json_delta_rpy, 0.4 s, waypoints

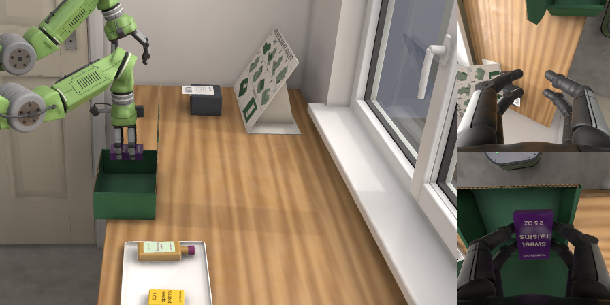R 487 112 119, 6 -1 -100, 9 100 0, 50, tips 18 -33 147, 18 34 146, -18 33 146, -18 -33 147. L 526 352 293, 40 -1 -92, -92 -1 -40, 35, tips 18 25 146, 18 -25 147, -18 -26 146, -18 26 147. Base. Camera 424 -1465 954, 19 86 -47, 98 -18 7

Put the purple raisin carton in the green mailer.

{"right": {"position": {"x": 2.7, "y": -3.0, "z": -48.2}, "grip": 0.28, "thumb": {"thumb_x": 0.0, "thumb_y": 14.5, "thumb_z": -3.0}, "index": {"index_x": 0.0, "index_y": -20.7, "index_z": -4.9}, "middle": {"middle_x": 0.0, "middle_y": -21.0, "middle_z": -4.9}, "ring": {"ring_x": 0.0, "ring_y": 20.2, "ring_z": -4.8}}, "left": {"position": {"x": 0.0, "y": 0.2, "z": -0.1}, "rotation": {"roll": 0.1, "pitch": 0.0, "yaw": 0.0}, "thumb": {"thumb_x": 0.0, "thumb_y": 0.2, "thumb_z": 0.0}, "index": {"index_x": 0.0, "index_y": 0.3, "index_z": 0.1}, "middle": {"middle_x": 0.0, "middle_y": -0.3, "middle_z": 0.1}, "ring": {"ring_x": 0.0, "ring_y": 0.7, "ring_z": -0.5}}, "base": {"forward": 0.1, "left": 0.0, "turn_left": 0.0}}
